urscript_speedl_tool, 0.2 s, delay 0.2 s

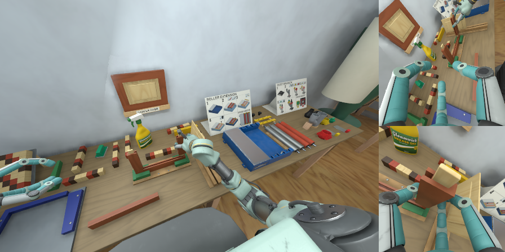R -21 526 491, -31 59 74, 92 -1 40, 26, tips 0 -52 146, 5 2 146, -4 2 147. L -417 359 196, 49 47 73, 83 0 -56, 49, tips 0 33 147, 28 -16 147, -28 -17 147. Base. Head -21 40. Camera 710, 0 64 77, 100 0 0

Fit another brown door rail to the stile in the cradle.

speedl(in_tool([-0.019, 0.003, 0.011, 0.00, 0.00, 0.00]), a=5) # right
rq_move(183) # right
set_thumb([0.000, 0.000, 0.000]) # right
set_index([0.000, 0.000, 0.000]) # right
set_middle([0.000, 0.000, 0.000]) # right
speedl(in_tool([0.000, 0.000, 0.000, 0.00, 0.00, 0.00]), a=5) # left
rq_move(165) # left
set_thumb([0.000, 0.000, 0.000]) # left
set_index([0.000, 0.000, 0.000]) # left
set_middle([0.000, 0.000, 0.000]) # left
set_base([0.000, 0.000, 0.00])
set_head([0.00, 0.00])
